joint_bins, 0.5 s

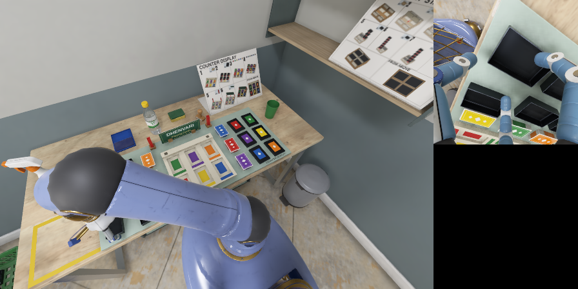R joints -63 42 -9 102 10 38 48, 318 392 62, -2 -1 -100, 100 1 -2, 86, tips 0 -51 146, 44 26 146, -44 26 146. Torso joints 544. Base. Camera 5 117 779, 52 -28 -81, -47 -88 0

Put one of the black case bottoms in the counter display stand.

124 135 125 117 132 133 141 155 128 128 128 128 128 128 128 128 128 128 128 128 128
